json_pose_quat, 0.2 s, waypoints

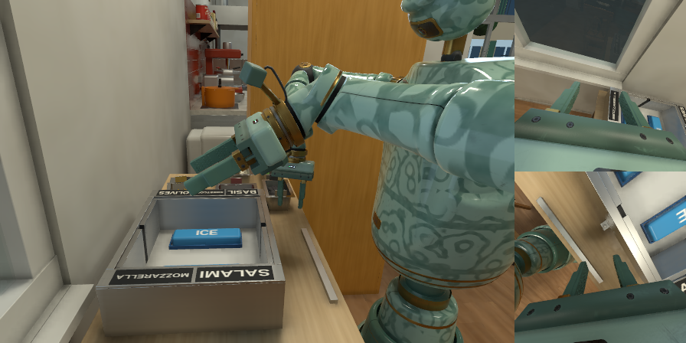R 366 -82 159, 2 14 -99, 98 -18 0, 46. L 509 320 384, 85 17 -50, 20 -98 1, 72. Base. Camera 388 729 541, 9 -94 -34, -99 -10 2
{"right": {"position": [0.366, -0.082, 0.159], "rotation": [0.047, -0.766, -0.639, -0.054], "gripper": 0.046}, "left": {"position": [0.509, 0.320, 0.384], "rotation": [0.045, -0.862, -0.088, -0.497], "gripper": 0.072}, "base": [0.000, 0.000, 0.000]}

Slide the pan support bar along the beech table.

{"right": {"position": [0.335, -0.083, 0.134], "rotation": [0.059, -0.719, -0.691, -0.053], "gripper": 0.044}}
